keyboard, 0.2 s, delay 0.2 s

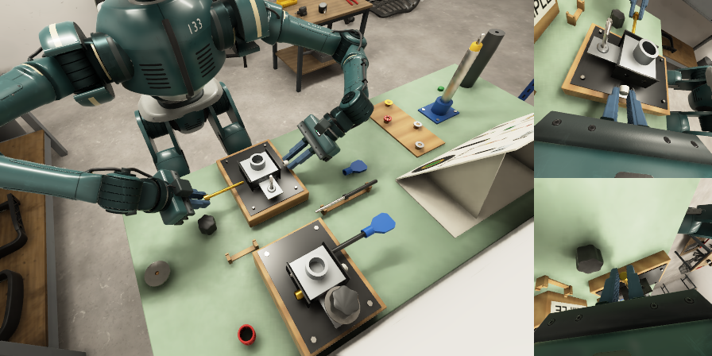R -184 545 348, 43 80 42, -45 -21 87, 15. L 34 545 460, -74 63 -24, -45 -21 87, 15. Base. Camera 606, -4 80 60, 100 5 0

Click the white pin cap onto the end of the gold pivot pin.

R> d6 r1 w2 x7 L> x7
